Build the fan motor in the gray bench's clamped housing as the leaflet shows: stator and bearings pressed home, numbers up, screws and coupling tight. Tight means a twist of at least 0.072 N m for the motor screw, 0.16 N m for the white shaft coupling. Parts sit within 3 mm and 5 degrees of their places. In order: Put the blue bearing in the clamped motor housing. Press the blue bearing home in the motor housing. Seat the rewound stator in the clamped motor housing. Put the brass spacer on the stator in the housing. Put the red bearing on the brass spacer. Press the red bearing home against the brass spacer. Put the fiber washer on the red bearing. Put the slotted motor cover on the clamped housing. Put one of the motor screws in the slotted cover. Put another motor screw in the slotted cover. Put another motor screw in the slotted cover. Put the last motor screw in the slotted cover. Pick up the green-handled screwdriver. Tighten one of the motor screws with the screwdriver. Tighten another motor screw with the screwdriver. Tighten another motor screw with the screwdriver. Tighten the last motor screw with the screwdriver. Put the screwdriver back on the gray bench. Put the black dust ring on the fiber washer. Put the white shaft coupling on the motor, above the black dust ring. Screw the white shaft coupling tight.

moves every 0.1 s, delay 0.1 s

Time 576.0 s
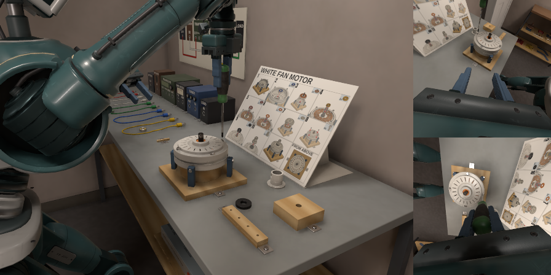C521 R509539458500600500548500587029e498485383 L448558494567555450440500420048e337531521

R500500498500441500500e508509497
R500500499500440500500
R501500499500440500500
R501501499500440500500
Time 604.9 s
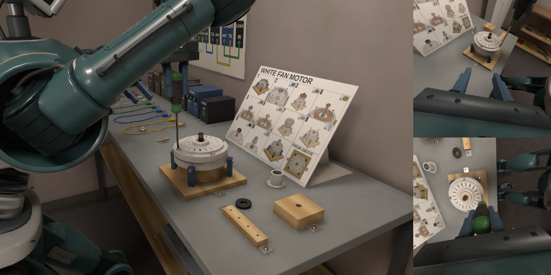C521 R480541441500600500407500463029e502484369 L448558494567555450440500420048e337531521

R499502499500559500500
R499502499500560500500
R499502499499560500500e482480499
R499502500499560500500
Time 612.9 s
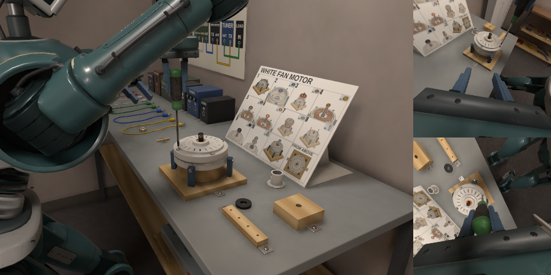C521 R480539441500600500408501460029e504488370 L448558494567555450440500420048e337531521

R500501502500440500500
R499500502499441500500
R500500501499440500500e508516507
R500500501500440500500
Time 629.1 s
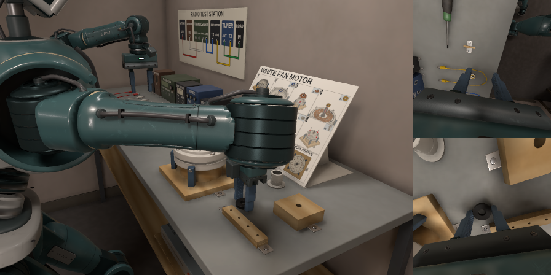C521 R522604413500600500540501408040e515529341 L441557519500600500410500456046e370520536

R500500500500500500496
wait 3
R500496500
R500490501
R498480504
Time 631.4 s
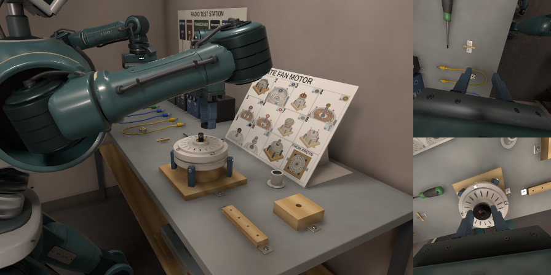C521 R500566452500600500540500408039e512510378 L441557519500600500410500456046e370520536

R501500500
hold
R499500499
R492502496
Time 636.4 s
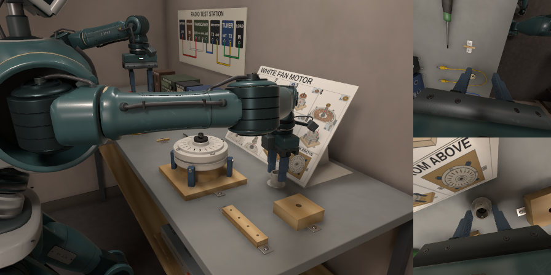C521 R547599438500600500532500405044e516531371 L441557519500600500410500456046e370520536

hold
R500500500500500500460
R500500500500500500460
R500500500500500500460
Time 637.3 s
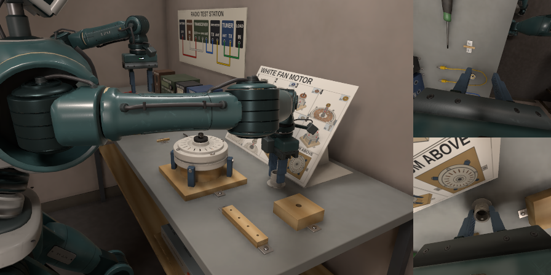C521 R547600438500600500532500405031e517531371 L441557519500600500410500456046e370520536

R495481502500497500500
R489472504500494500500
R481465508500490500500
R474464510500487500500
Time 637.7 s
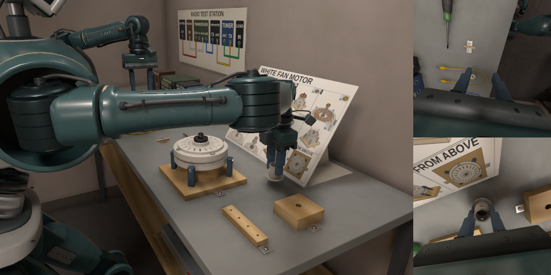C521 R543591440500600500537500407031e516525370 L441557519500600500410500456046e370520536

R472466511500484500500
R473469510500483500500e497481503
R474471510500483500500
R474472510500483500500
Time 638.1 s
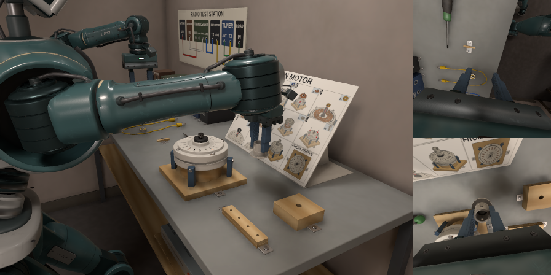C521 R532577444501600500558500419031e515518371 L441557519500600500410500456046e370520536

R473476511500483500500
R470480512499483500500
R466484513499483500500
R462487514500483501500
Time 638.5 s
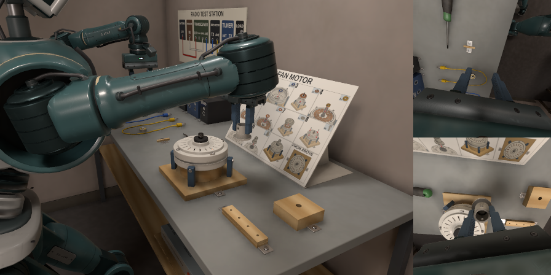C521 R519567449501600500577499436031e514513375 L441557519500600500410500456046e370520536

R461490515500484501500
R462493515500486500500
R468495513500490500500
R477498509500494500500
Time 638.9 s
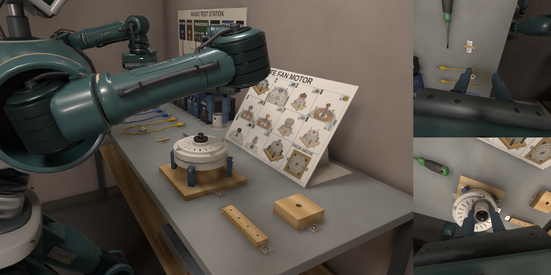C521 R503563456500600500589499455031e511511382 L441557519500600500410500456046e370520536

R488499505
hold
hold
hold
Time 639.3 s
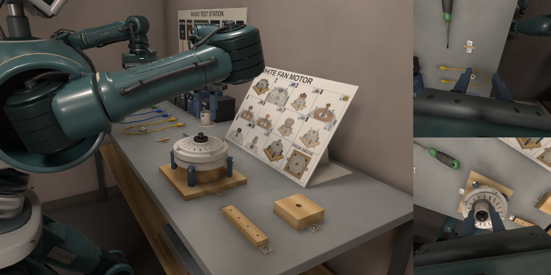C521 R498562458500600500591500458031e511511384 L441557519500600500410500456046e370520536

R497501492
R493501484
R492502481e504496483
R492503483
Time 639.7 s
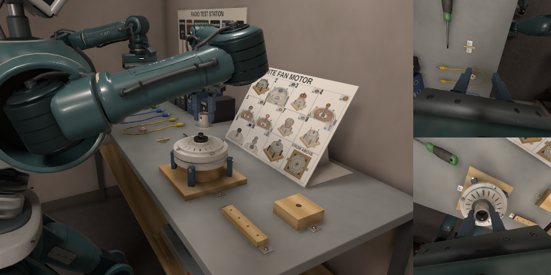C521 R496563452501600500591500458031e512510379 L441557519500600500410500456046e370520536

R495505488
R498506494
R499506498
R499506500
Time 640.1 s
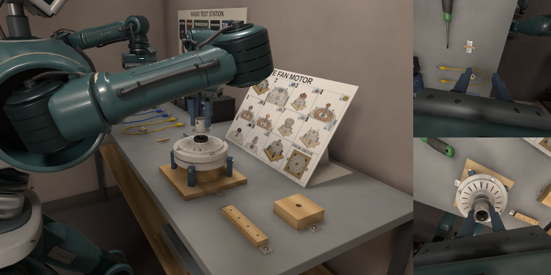C521 R495565449500600500591500458031e513511377 L441557519500600500410500456046e370520536

R500506500
R500506500
hold
hold
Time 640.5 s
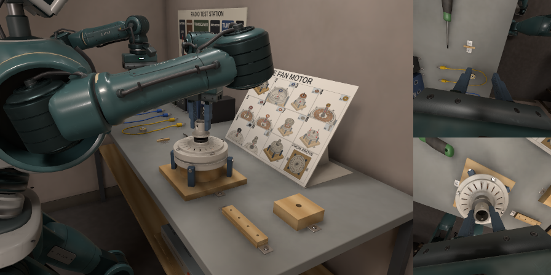C521 R495567449500600500591500458031e513511377 L441557519500600500410500456046e370520536

hold
R500503500500525501500
R500503500500550501500
R499503500500560501500e498492499
R500503500500561501500
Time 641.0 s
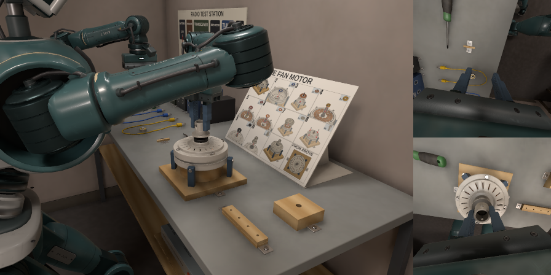C521 R495567449500600500562500422031e513509377 L441557519500600500410500456046e370520536

R500503500500561501500
R500504500500562501500e497491500
R500504500500562501500e496489500
R500504500500561501500e497491500
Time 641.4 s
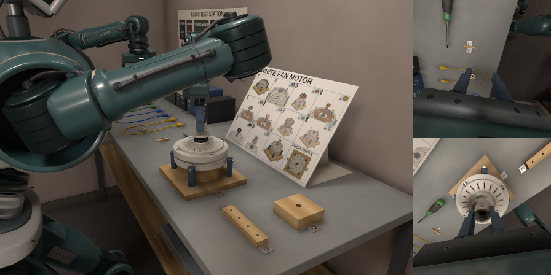C521 R495567450500600500478500403031e511505377 L441557519500600500410500456046e370520536

R500504499500561501500e497491500
R500504499500562501500e496490500
R500504499500561501500e495489500
R500504499500562501500e495489500
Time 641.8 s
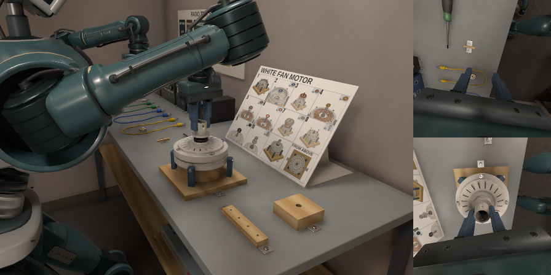C521 R495567450500600500410500456031e509500377 L441557519500600500410500456046e370520536

R500504499500562501500e495489501
R500504499500561501500e494488501
R500504498500561501500e493488501
R500504498500561502500e493487501
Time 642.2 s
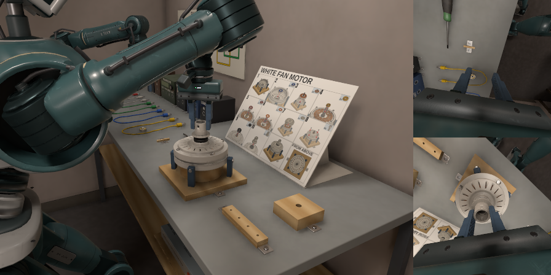C521 R495567450500600501410500543031e506494378 L441557519500600500410500456046e370520536

R500504498500562502500
R500504498500561501500
R500505498500562501500
R500505498500562501500
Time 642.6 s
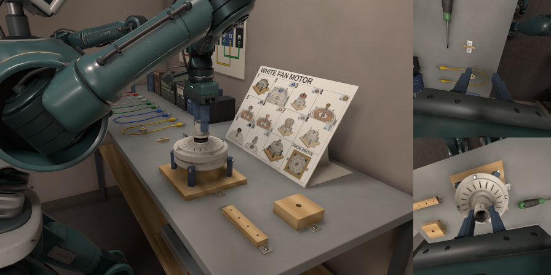C521 R495567450501600501478500597031e502488379 L441557519501600500410500456046e370520536

R500505497500561501500e486484505
R500505497500558501500
R500505498500537501500
hold
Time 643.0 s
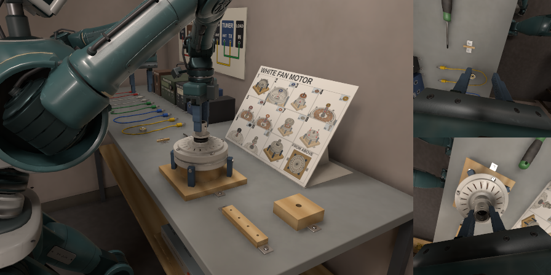C521 R495567450500600501557499582031e497482381 L441557519500600499410500456046e370520536

hold
hold
R500505498500500500510
hold
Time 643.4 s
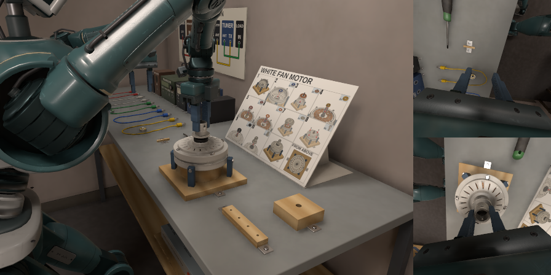C521 R495567449500600501561499579035e497482381 L441557519500600500410500456046e370520536

hold
hold
R500499501500487500500
R500499501500463500500
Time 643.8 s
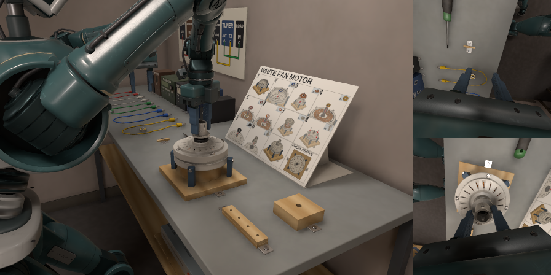C521 R495568449500600501555499583041e497483381 L441557519500600500410500456046e370520536

R500500501500446500500
R500500501500440500500
R500500501501440500500
R500500500501440500500e510514496
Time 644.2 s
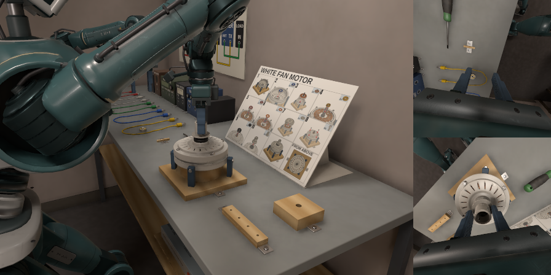C521 R495568450500600501475499597041e503490378 L441557519500600500410500456046e370520536

R500500500500439500500
R499500501500439500500
R499500501501439500500
R500500500501439499500
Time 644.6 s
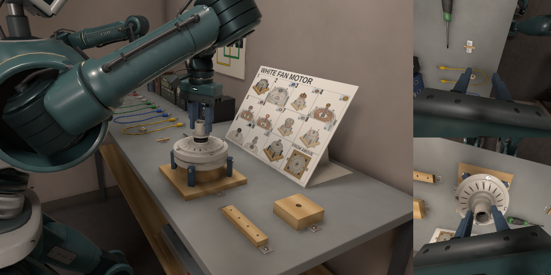C521 R495568450499600500409499541041e507497377 L441557519500600499410500456046e370520536

R500500500500439499500e505510499
R499500500500440500500
R499500500500439500500
R500501500500439500500
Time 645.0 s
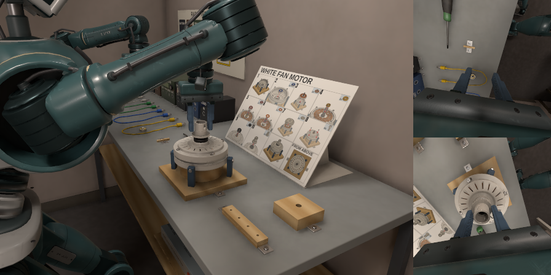C521 R495568450499600500411499454041e510502377 L441557519500600499410500456046e370520536

R499500500500439500500e504510500
R500500500501439500500
R500500499501439500500
R500501499500439499500
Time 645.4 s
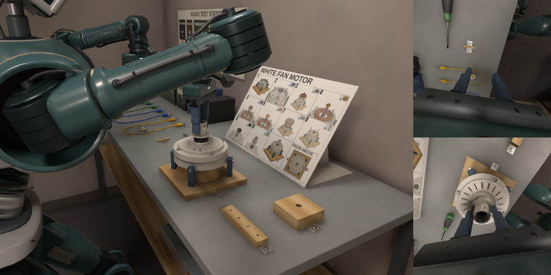C521 R495568449499600500480500402041e512507377 L441557519500600500410500456046e370520536

R500500500500438499500e502507501
R500500500500439499500
R500500500500439500500
R500500499500440500500
